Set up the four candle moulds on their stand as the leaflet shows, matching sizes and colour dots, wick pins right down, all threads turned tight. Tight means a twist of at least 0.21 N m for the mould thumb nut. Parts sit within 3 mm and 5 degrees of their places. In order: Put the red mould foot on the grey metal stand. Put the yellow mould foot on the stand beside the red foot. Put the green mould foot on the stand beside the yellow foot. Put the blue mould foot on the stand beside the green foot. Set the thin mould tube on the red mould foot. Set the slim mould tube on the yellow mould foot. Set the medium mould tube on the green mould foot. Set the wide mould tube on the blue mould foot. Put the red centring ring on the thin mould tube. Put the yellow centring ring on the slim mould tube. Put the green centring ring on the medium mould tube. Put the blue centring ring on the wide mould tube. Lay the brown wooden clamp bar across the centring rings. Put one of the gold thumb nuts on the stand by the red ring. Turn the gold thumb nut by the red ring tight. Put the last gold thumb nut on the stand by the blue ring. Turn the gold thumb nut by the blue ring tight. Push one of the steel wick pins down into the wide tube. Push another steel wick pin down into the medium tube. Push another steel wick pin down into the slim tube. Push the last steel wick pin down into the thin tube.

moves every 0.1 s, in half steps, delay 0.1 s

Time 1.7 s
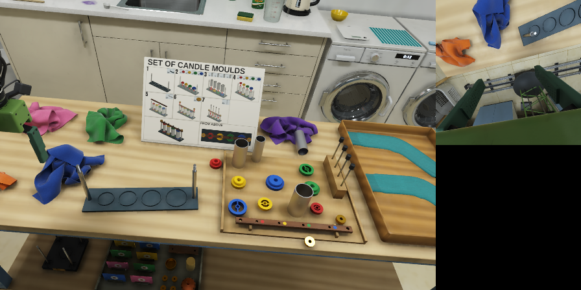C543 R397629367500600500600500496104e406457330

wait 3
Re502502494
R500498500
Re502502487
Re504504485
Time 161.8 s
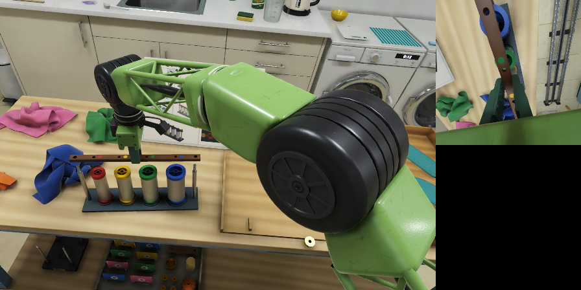C543 R458649386501600499509499400017e537556307

hold
R500500500
hold
hold
R500504500
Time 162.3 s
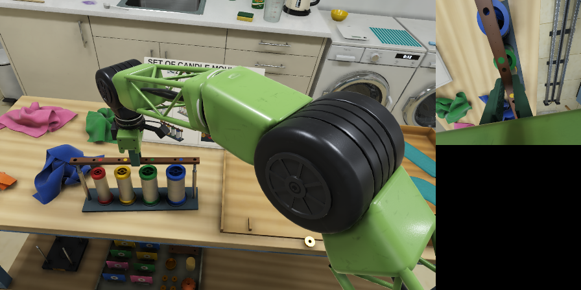C543 R458650386500600499509499400017e537556307

R501508498
R501510498
R500510500
R500510500
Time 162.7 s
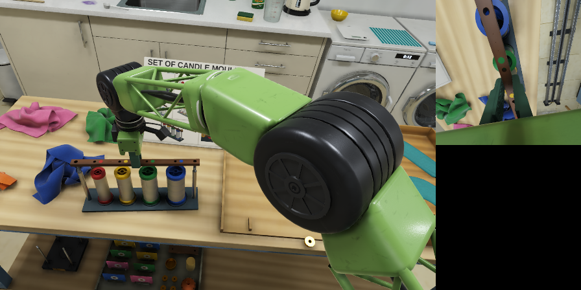C543 R458652386500600499509499400017e537556307

R500510500
R500510500
R500512500
R500510500
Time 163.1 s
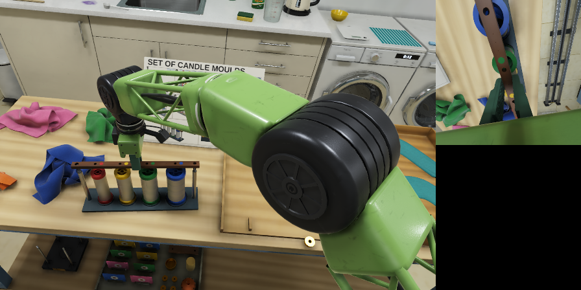C543 R458655386500600499509499400017e537557308

R500510500
R500510500
R500510500
R500510500
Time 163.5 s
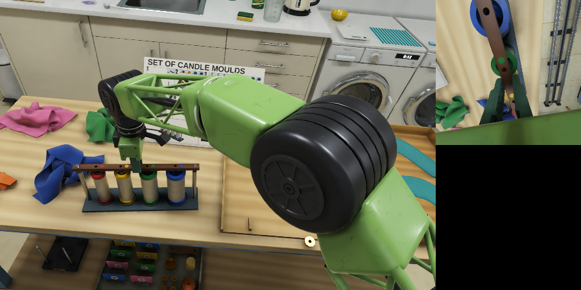C543 R458657386500600499509499400017e536558308

R500510500
R500510500
R500508500
R500506500
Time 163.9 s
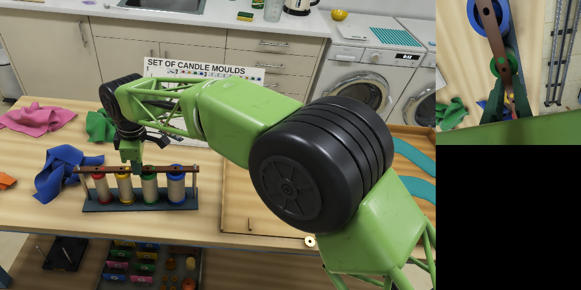C543 R458659386500600499509499400017e536559309

hold
hold
R500500500500500500511
hold
hold
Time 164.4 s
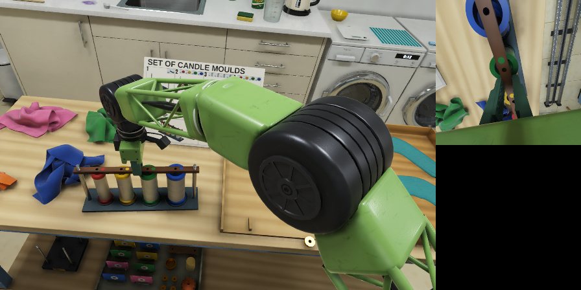C543 R458659386500600499509499400017e536559309

hold
hold
hold
R500488500
R501472498
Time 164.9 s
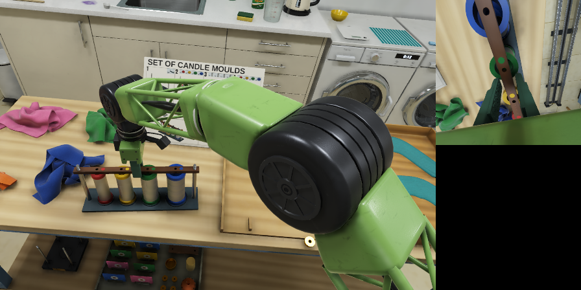C543 R458659386500600499509499400028e536559309

R507446498502500501500
R518430496503500500516
R544430491503502500500
R570448483504502501500
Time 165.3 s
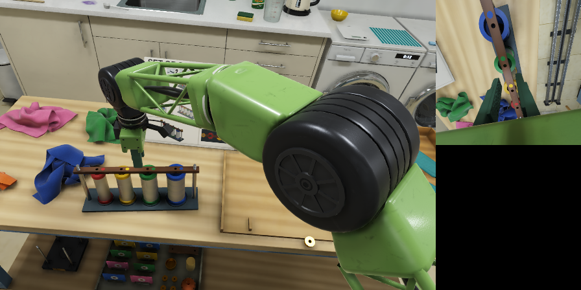C543 R461647385500600501509501400032e539553306

R588478479506502499500
R595506476506504499500
R594524478506504499500
R595524476506502499500
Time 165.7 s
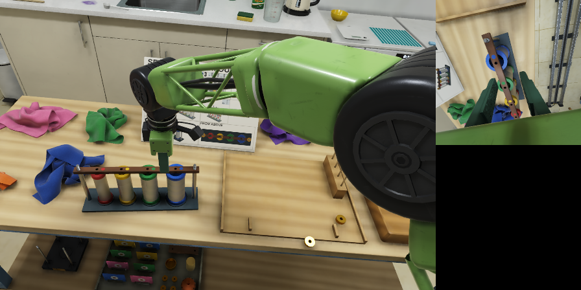C543 R481644380500600505506505400044e552537299

R595528476507502500500
R597530478507502500500
R594528475506502499500
R594528478507504498500
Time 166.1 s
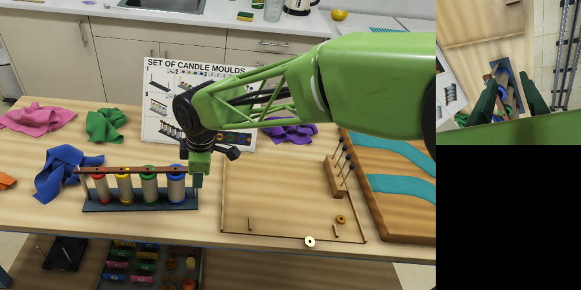C543 R502650375499599511505511401044e564526294

R594528478506504499500
R595526476506502499500
R595528476506502499500
R594528475506504499500
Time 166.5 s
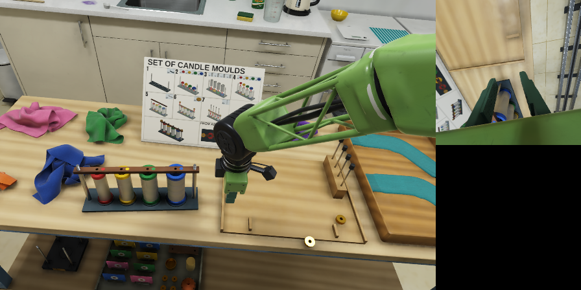C543 R524657369500599516502516401044e574518290

R595528476506504499500
R595530476506502499500
R594528478507502500500
R595528476506504499500
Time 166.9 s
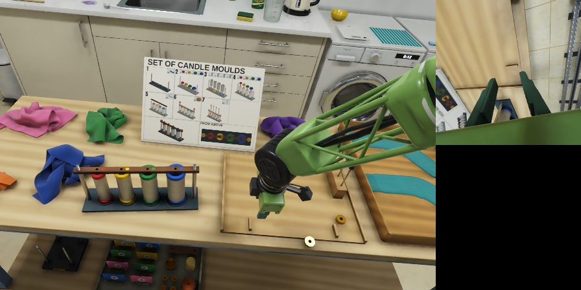C543 R545664364500598521500521402044e584513289

R595528476506504499500
R594528478506502499500
R583524480506502499500
R572522481506502499500
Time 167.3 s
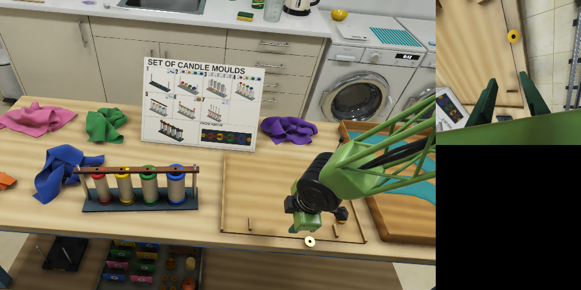C543 R566670359500597525498525403044e593510289

R564524485
R548532489503502500500
R530536493
R516526495
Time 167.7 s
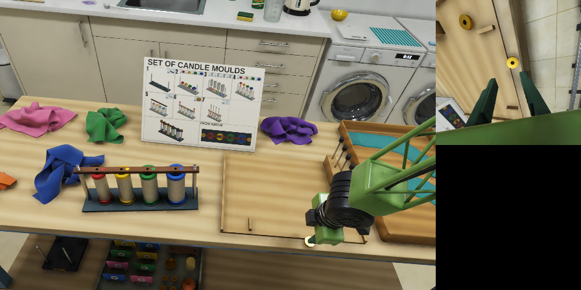C543 R578676356500596528497528404044e598511292

R508510499
R501502498500500500500
hold
R500500500
R499500502500498500500
R500500500499480494500
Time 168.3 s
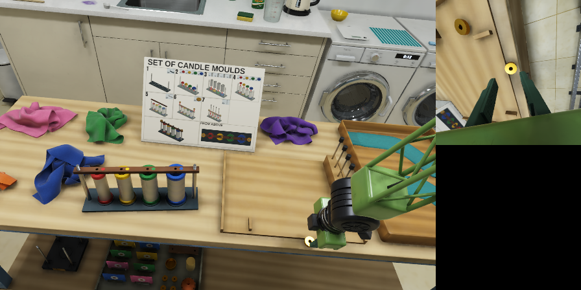C543 R579678355500596528497528404044e598512294

R500500500500458487500
R500500500500440483500
R500500500500428480500
R500500500500422477500
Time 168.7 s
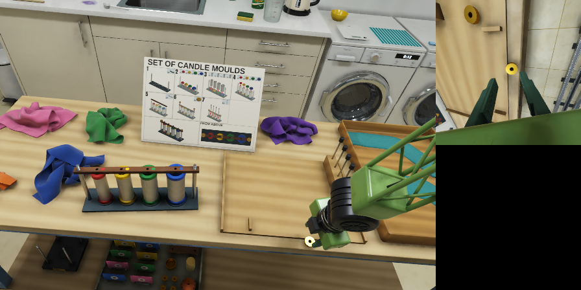C543 R579678355500596528527526407044e598512294

R500500500500422477500
R500500500500424477500
R500500500500424477500
R500500500498422479500
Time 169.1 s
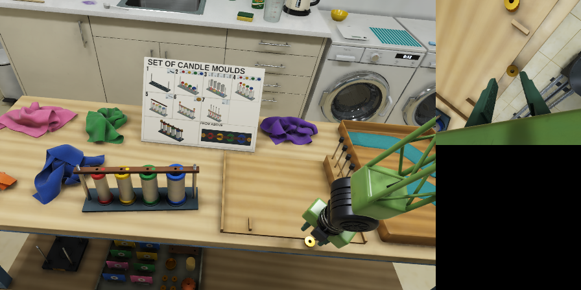C543 R580678355501596527578517440044e598512294

R500500500499430482500
R500500500500438483500
R500500500501458488500
R500500500499482494500
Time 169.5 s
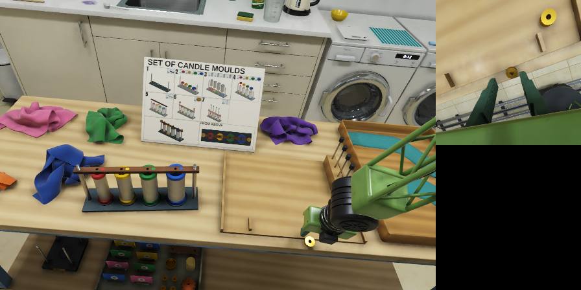C543 R579678355500596527599503489044e598512294

hold
hold
hold
R502508501500500500495
